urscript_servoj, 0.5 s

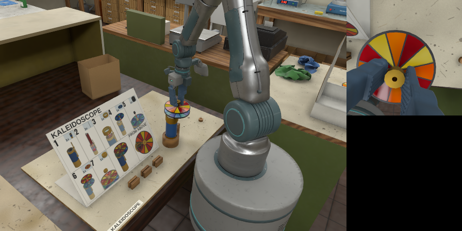R joints 20 23 125 1 32 163, 432 -146 223, 0 0 -100, -7 -100 0, 25. Torso joints 265. Camera -224 640 849, 54 -62 -57, -73 -68 5
servoj([0.3522, 0.3974, 2.1887, 0.0102, 0.5513, 2.8476])
rq_move(185)
set_torso([0.265])

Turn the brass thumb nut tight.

servoj([0.3544, 0.4019, 2.1779, 0.0082, 0.5604, 2.7529])
rq_move(157)
